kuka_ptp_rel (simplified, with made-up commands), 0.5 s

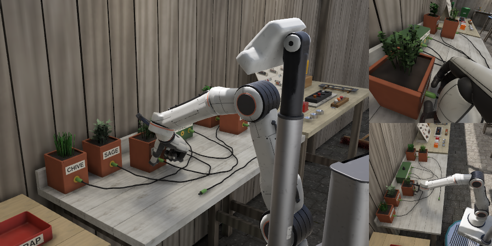R joints -13 14 104 -65 53 110, 715 35 886, 40 15 -90, 34 -94 -1, 23, tips 23 36 154, 24 98 157, 8 62 105, -14 57 94, -30 56 84. Torso joints 350. Base. Camera -609 769 1573, 80 -51 -33, -54 -84 0

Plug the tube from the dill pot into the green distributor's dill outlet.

PTP_REL {A1 0.60, A2 -3.94, A3 1.06, A4 2.17, A5 0.49, A6 -4.94}
GRIP(22.2)
